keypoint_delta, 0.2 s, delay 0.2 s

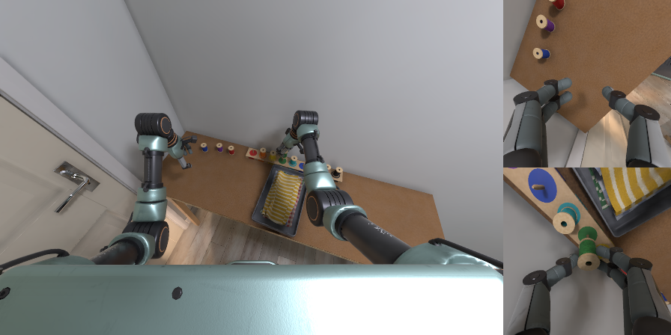R 164 637 522, -13 97 19, -83 0 -56, 23, tips 0 -20 145, 12 21 146, -12 19 146. L -264 560 418, 6 97 22, 25 20 -95, 44, tips 0 31 146, 12 -30 146, -12 -30 147. Base. Head 0 56. Camera 732, 0 83 56, 100 0 0

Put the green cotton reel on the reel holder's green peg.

R499511500489500492513500508t500509497i500493498m500493497 L500500500t500501500i500500500m500500500 B500500500
